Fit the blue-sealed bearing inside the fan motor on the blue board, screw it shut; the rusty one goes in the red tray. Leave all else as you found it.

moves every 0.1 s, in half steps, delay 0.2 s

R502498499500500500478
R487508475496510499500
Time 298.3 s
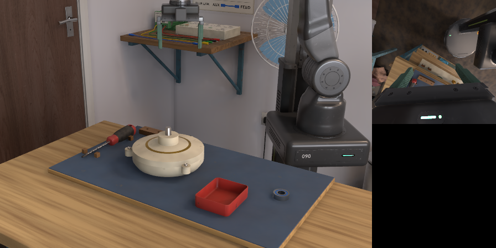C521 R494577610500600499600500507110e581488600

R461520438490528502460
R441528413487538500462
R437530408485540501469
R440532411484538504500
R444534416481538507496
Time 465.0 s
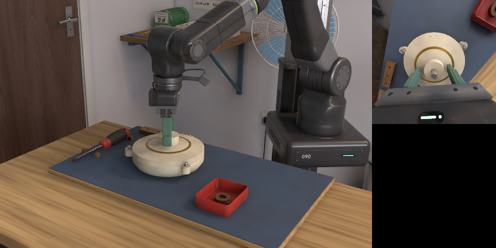C521 R489612514500600500495500400066e558508556

R492448524501488504500
R478454546502474510495
R467474567499462515500
R463498579496456518492
R460508584494452519500
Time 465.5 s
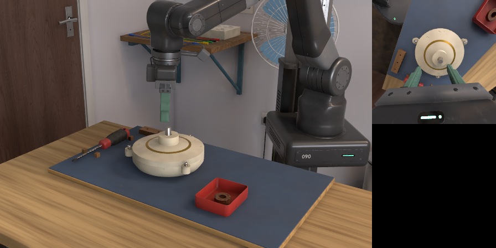C521 R486599521495600500508500400066e562503562

R460508584494452519497
R460508583493452517500
R461508582492452518497
R461508582489452517500
R463508581488452515496
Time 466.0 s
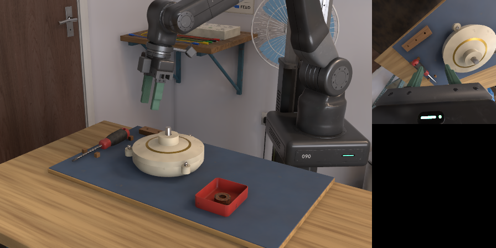C521 R474601543481597488551499414052e563498575

R465508579486452516500
R467506574488454513500
R478502551492472507500
R491502522
R500500506
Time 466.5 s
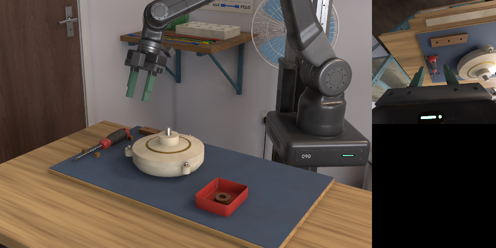C521 R465603563477592468581500441048e557499587

R501500504
hold
hold
R502498499
hold
hold
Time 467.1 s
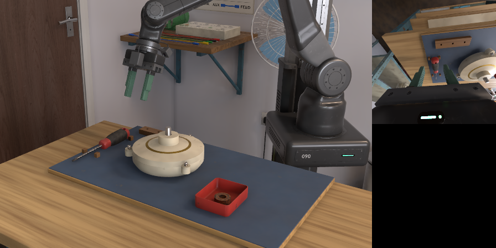C521 R463604566478591466583500444048e555499589

hold
hold
R501498497
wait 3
R491522482493500505500
R481544464486500509500
R477552459484502510500
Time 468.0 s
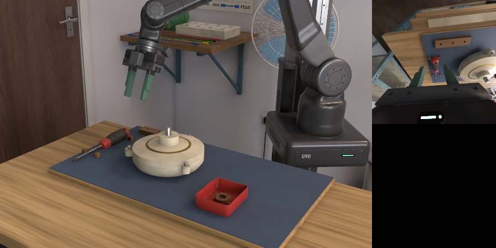C521 R463604566477591466583500444048e555499589

R479550461485502512500
R479550459485502512500
R477548459486502509500
R479546465488500509500
R483542470490500508500
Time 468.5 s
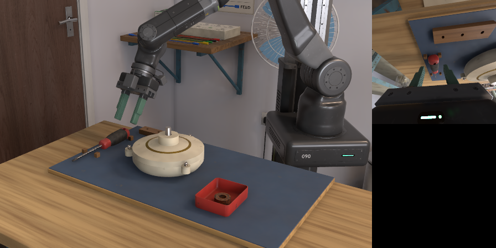C521 R456619555468583454582500443048e545506586

R487534477
R491526482
R497514491
hold
hold
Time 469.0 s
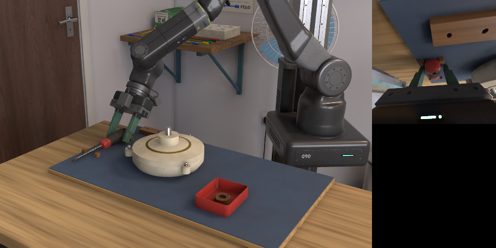C521 R452628548465579450582500443048e537513583

R500502500500500500460
R502502499500500500460
R502502499500500500460
R502502499500500500460
R500502500500500500490
R500502500500500500490
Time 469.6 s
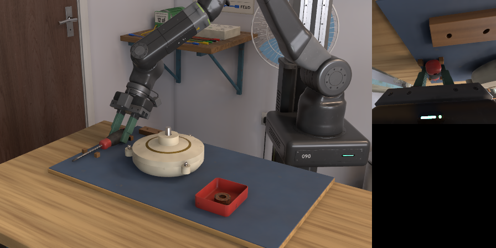C521 R452628548465579450582500443033e537513582

R502502499500500500490
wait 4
R501466504507498495500
R505430509516496490500
R511410519526490484500
R513410531537484478500
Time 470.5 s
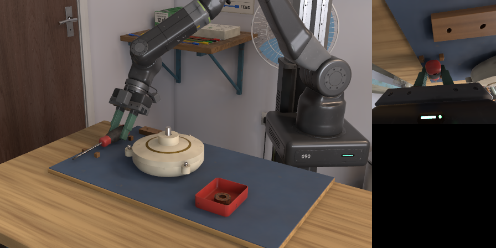C521 R452626548466580451582500443033e538512582

R512412534546478475500
R513414531551476475500
R514418522553478477500
R516422515556478478500
R518430504556478480500
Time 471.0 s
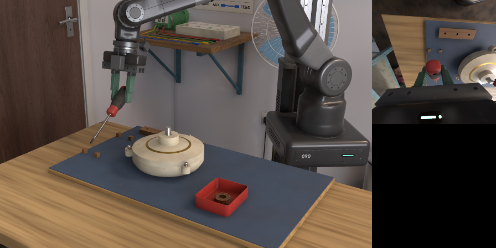C521 R455600556492598484591500460033e545507580

R521438494555480482500
R529450487556482484500
R536460481558482485500
R540470475560484489500
R543480472560484489500
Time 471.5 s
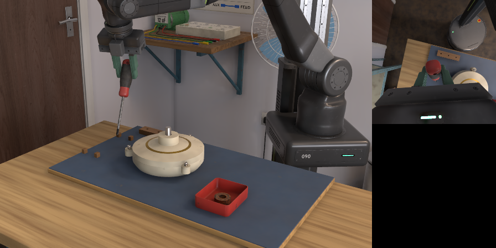C521 R461584556508593535598500478032e543513567

R548494468557486492500
R547510470551488494500
R532530482533492497500
R513542495514496497500
R503536503
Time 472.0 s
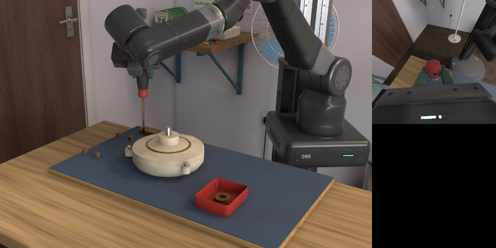C521 R472583547506563577600501491032e544522550

R501524502
R503512501
hold
hold
hold
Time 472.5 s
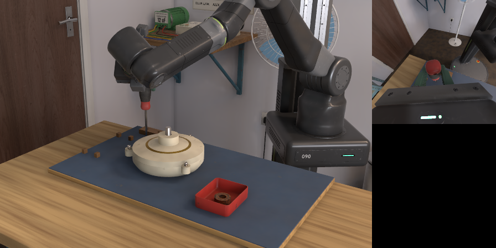C521 R473590547506560579600500492032e543525546

R503504501500500500506
R504506501496500499500
R504508499483500500500
R502510499468500501500
R503512501460500502506
R503512501458502502500
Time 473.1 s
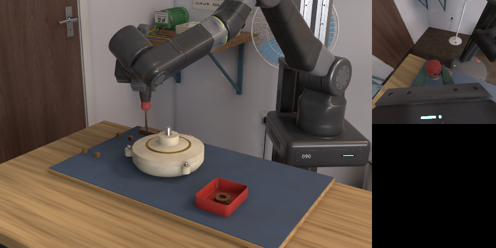C521 R473590547506564577600501492033e544524547

R502510499460502502500
R503510497460500502500
R503508497460500502500
R503508497460500502500
R501508497460500502500
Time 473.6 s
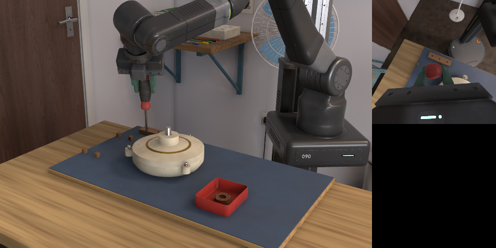C521 R473592546504586550600500492033e549514557

R503506497460500502500
R504506499460500502506
R503506497465500502500
R503504497477500502500
hold
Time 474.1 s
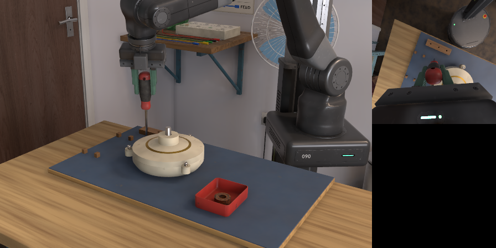C521 R473593545502598520600500492032e554505568

hold
hold
hold
R503500501499500498490
R503494501499496498500
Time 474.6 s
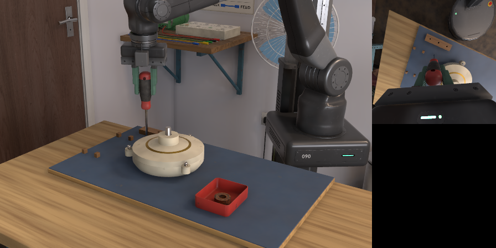C521 R473594545500600507600501492032e555504570

R504466505497480499500
R505434507494464500500
R505418509494456500500
R505420509493452498500
R513428502495438498500
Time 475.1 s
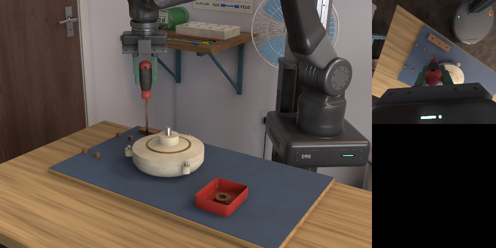C521 R473587546500600505600500507031e557502573

R529440492495422498500
R548460481497412499500
R560482472500408500500
R567494467500404500500
R567494467499404498500
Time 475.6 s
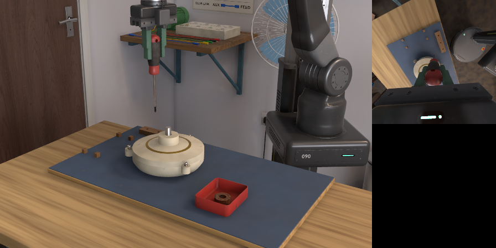C521 R481569544500600500569500572031e565497577

R568494469499404498500
R566498470500406500500
R554512478500424500500
R538524488499448498500
R519524495499474498500
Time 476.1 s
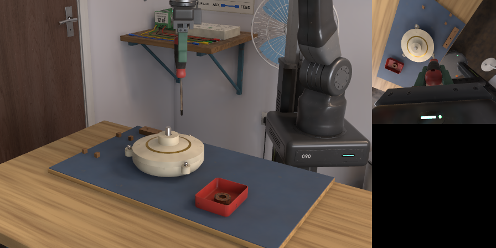C521 R499569535499600500488500599031e578492578

R510516498500492500500
R507512502
R505508502
hold
hold
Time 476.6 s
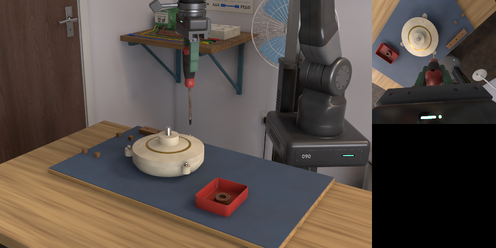C521 R503574534500600500470500596031e580491579

hold
hold
hold
R501498502
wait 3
R501516504
R501532504
R501530502
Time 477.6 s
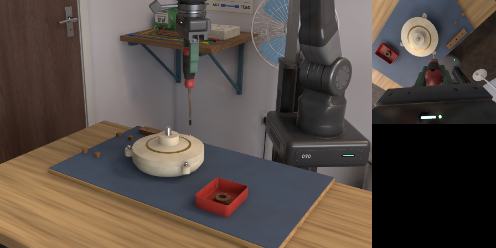C521 R502575534500600500471500596031e580491579

R503520501
R503514501
R503512501
hold
hold
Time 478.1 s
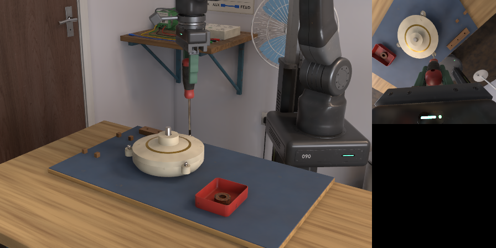C521 R502582534500600500471500596031e578492577

hold
R503504501500548500500
R503504501500596500500
R503504501501612502500
R503504501501612502500
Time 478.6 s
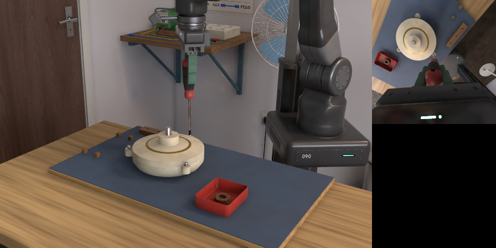C521 R502582534500600500495500600031e578492577

R501504502501614502500
R501504502500614500500
R501504504501614502500
R503504503501614502500
R503504501503614501500
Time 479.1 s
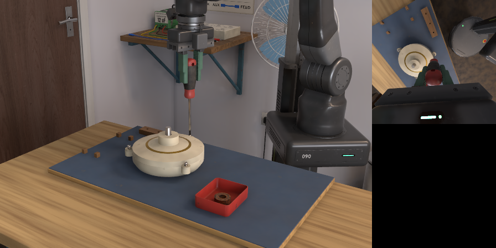C521 R502582535500600500585500553031e578492577

R503504501503614501500
R503504501501614502500
R503504503501614502500
R503504501500614500500
R503504501502616499500
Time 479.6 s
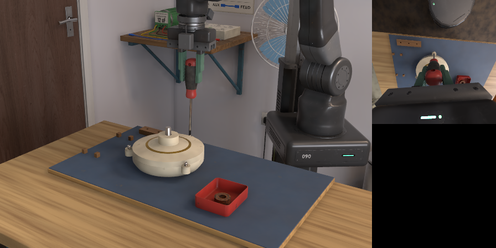C521 R503582535500600500587500451031e578492578

R503504501502616499500
R503504501503614501500
R503504501501614502500
R503504501501614502500
R503504501500614500500
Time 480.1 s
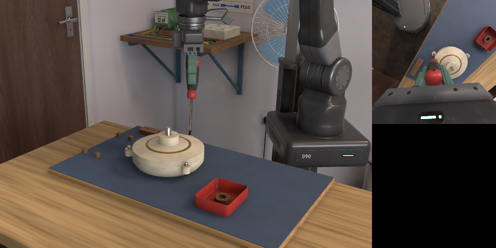C521 R503582534500600500509500400031e578492577

R503504501502614499500
R503504501502614499500
R503502501500606500500
R503494501500566500500
R503486501502516499500
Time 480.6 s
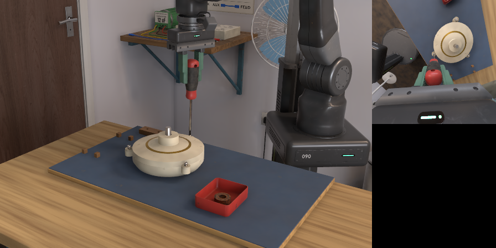C521 R502582534500600499412500452031e578492577

R504486501502458499500
R504494501500412500500
R503498501500392500500
R501498502500388500500
R501498502499388498500
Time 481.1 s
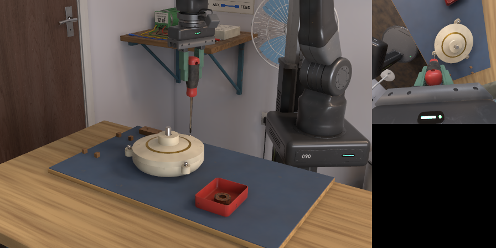C521 R503580534500600500427500432031e579492578

R503498503499388498500
R503498503500388500500
R503498501500386500500
R501500502500386500500
R501500502500388500500
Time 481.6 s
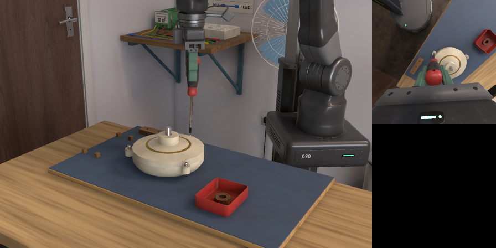C521 R503580535500600500525500403031e579492578

R501498502500388500500
R503498501502388499500
R503498501502388499500
R500498500500388500500
R500498500500386500500
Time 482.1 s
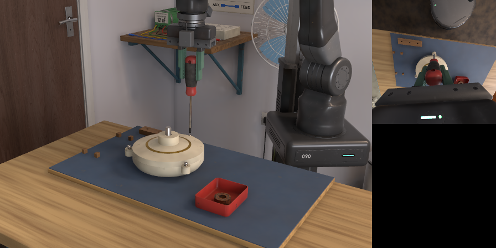C521 R503580535500600501597500475031e579492578

R501498502500386500500
R503498501500388500500
R502498499500388500500
R502498499500388500500
R502500499500388500500
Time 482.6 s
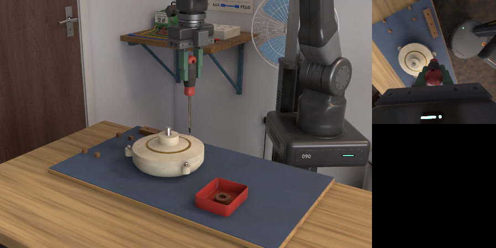C521 R502580535500600500568500573031e579492578

R503502501499386498500
R502504499499394498500
R500508500500436500500
R503510501501478502500
R503508501
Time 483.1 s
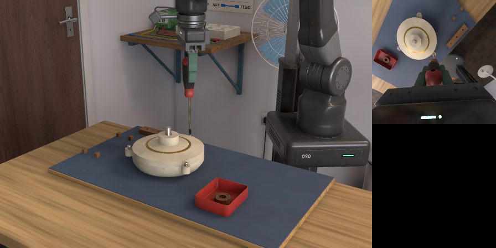C521 R502581534500600500475500597031e578492578

R503504501500500500500
hold
hold
R503504501500548500500
R503504501500596500500
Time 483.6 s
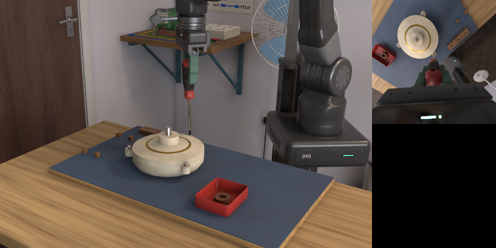C521 R502582534500600500471500596031e578492577

R503504501500612500500
R503504501500614500500
R503504501501616502500
R503504501501616502500
R503504501501614502500
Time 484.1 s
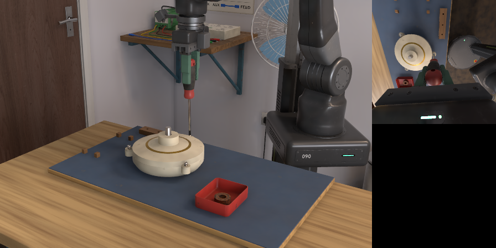C521 R502582534500600500555500584031e578492577

R503504501500614500500
R503504501500616500500
R503504501501616502500
R503504501501614502500
R503504501501614502500
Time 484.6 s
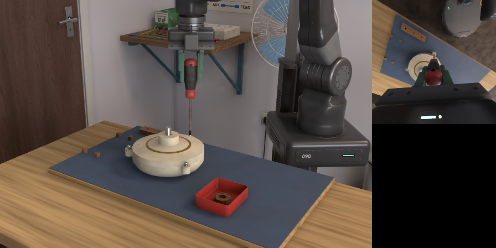C521 R502582534500600500600500492031e578492577

R503504501501616502500
R503504501501616502500
R503504501501614502500
R503504501500614500500
R503504501500616500500
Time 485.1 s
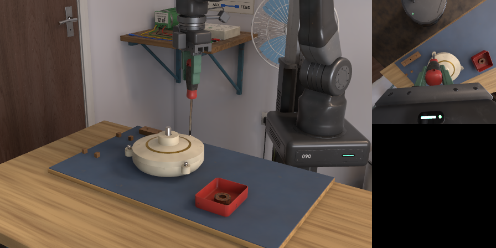C521 R503582534500600500541500409031e578492577

R503504501501616502500
R503504501501616502500
R501504502500614500500
R501504502500614500500
R503502501500608500500
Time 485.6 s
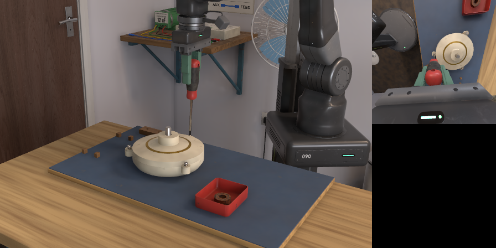C521 R503582534500600499439500421031e578492577

R503494501503568501500
R503486501503518501500
R503486501500458500500
R503494501500410500500
R503498501500392500500
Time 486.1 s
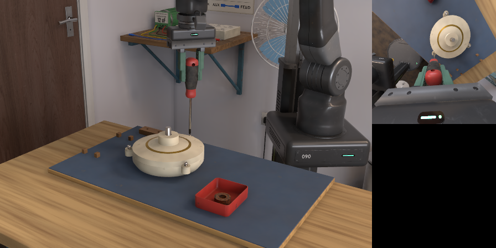C521 R502581534500600500405500469031e578492578

R503498501500388500500
R503498503502388499500
R503500503502388499500
R503500501499388498500
R501498502499388498500
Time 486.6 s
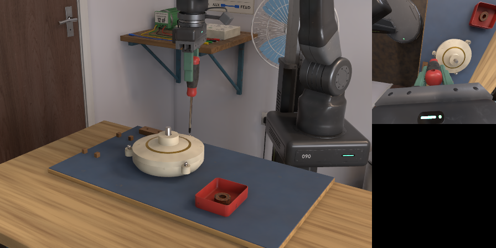C521 R503580534500600500482500402031e579492578

R501498502500386500500
R503498501500386500500
R503498501502388499500
R501498502502388499500
R500498500500388500500
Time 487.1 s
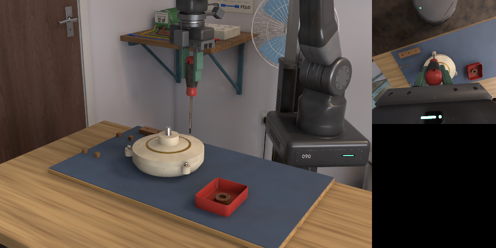C521 R503581535500600500578500438031e579492578

R500498500500388500500
R501498502500386500500
R503498501500386500500
R503498501500388500500
R502498499500388500500
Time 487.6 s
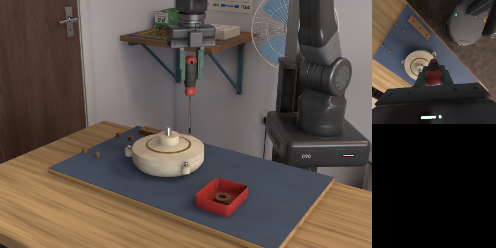C521 R502581535500600500596500529031e579492578

R500500500500388500500
R500500500500388500500
R502502499499386498500
R502504499500394500500
R503508501500436500500
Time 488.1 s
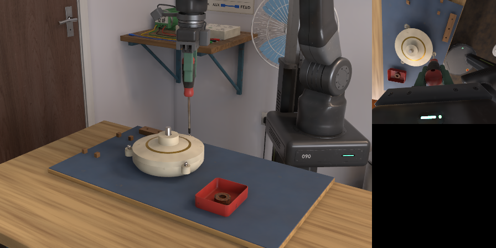C521 R502581534500600500511500599031e579492578

R504510501500478500500
R503506501
R503504501
hold
hold
R503504501500548500500
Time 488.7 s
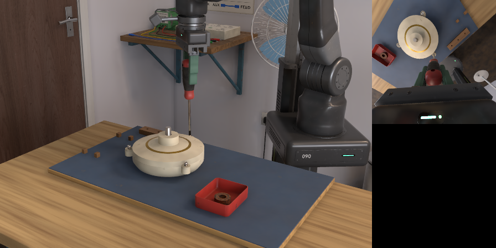C521 R502582534500600500471500596031e578492577

R503504501500596500500
R503504501500612500500
R503504501500614500500
R503504501501616502500
R503504501501616502500
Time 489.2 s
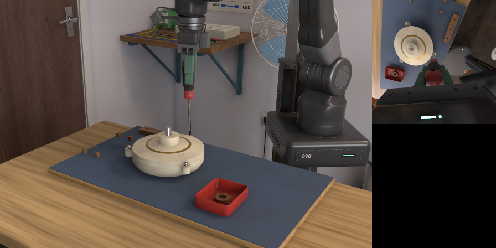C521 R502582534500600500516500599031e578492577

R503504501500614500500
R503504501500614500500
R503504501501616502500
R503504501501616502500
R503504501501614502500
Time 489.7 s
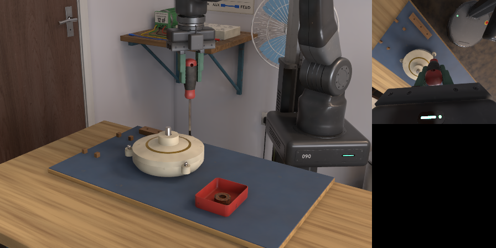C521 R502582535500600500597500524031e578492577

R503504501501614502500
R503504501501616502500
R503504501501616502500
R503504501501614502500
R503504501501614502500
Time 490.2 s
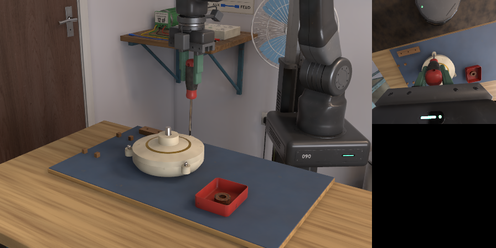C521 R503582534500600500567500426031e578492577

R503504501500616500500
R501504502500616500500
R503504501501614502500
R502504499503614501500
R502504499501616502500
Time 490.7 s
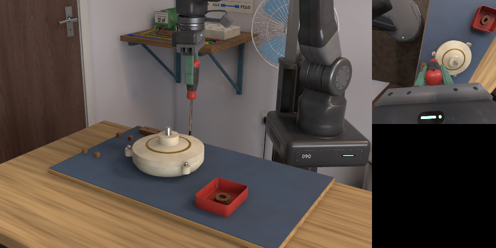C521 R503582534501600499467499406031e578492577

R501502502500608500500
R501494502500568500500
R503486501500518500500
R504486501501458502500
R504494501500410500500
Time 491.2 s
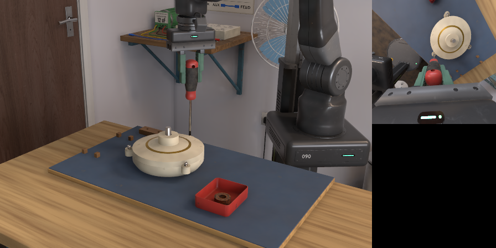C521 R502582534501600499405500469031e578492577

R503498501502390499500
R501498504502388499500
R503498503500388500500
R503498501499388498500
R501498502499388498500
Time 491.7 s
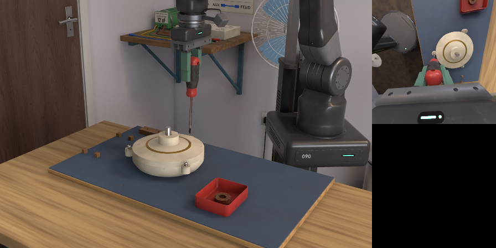C521 R503581534500600500453500412031e579492578

R501500502500388500500
R503500501500388500500
R503498501502386499500
R501498502500386500500
R501498502500388500500
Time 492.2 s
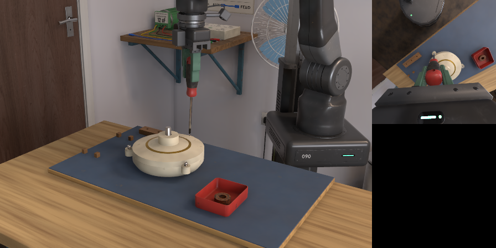C521 R503581534500600500554500416031e579492578

R501498502500388500500
R502498499500388500500
R500498500500388500500
R501498502500386500500
R503498501500386500500
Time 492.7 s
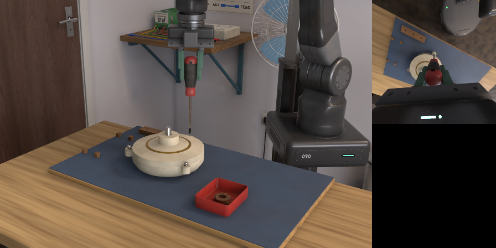C521 R502581535500600500600500497031e579492578

R502498499500388500500
R502498499500388500500
R502500499500388500500
R503502501500388500500
R503504501500394500500
